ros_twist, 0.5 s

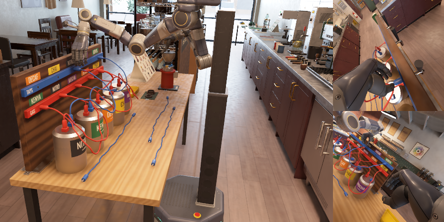R 295 -270 395, 37 31 -88, 78 41 47, 26, tips 15 26 124, 21 67 125, 4 67 125, -13 68 121, -27 70 109. L 612 279 399, 6 -14 -99, 11 -98 15, 18, tips 15 -30 124, 21 -64 125, 4 -63 125, -13 -62 122, -28 -65 109. Base. Camera -80 1625 734, 15 -92 -37, -98 -18 4

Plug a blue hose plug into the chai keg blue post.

right_twist: {linear: {x: 0.000, y: 0.000, z: 0.000}, angular: {x: 0.00, y: 0.00, z: 0.00}}
right_gripper: {position: 0.026}
right_thumb: {thumb_x: 0.000, thumb_y: 0.000, thumb_z: 0.000}
right_index: {index_x: 0.000, index_y: 0.000, index_z: 0.000}
right_middle: {middle_x: 0.000, middle_y: 0.000, middle_z: 0.000}
right_ring: {ring_x: 0.000, ring_y: 0.000, ring_z: 0.000}
right_little: {little_x: 0.000, little_y: 0.000, little_z: 0.000}
left_twist: {linear: {x: -0.002, y: 0.000, z: 0.002}, angular: {x: 0.00, y: 0.00, z: 0.00}}
left_gripper: {position: 0.026}
left_thumb: {thumb_x: 0.000, thumb_y: 0.005, thumb_z: 0.000}
left_index: {index_x: 0.000, index_y: -0.004, index_z: 0.000}
left_middle: {middle_x: 0.000, middle_y: -0.006, middle_z: 0.000}
left_ring: {ring_x: 0.000, ring_y: -0.007, ring_z: 0.000}
left_little: {little_x: 0.000, little_y: -0.006, little_z: 0.000}
cmd_vel: {linear: {x: 0.000, y: 0.000}, angular: {z: 0.000}}
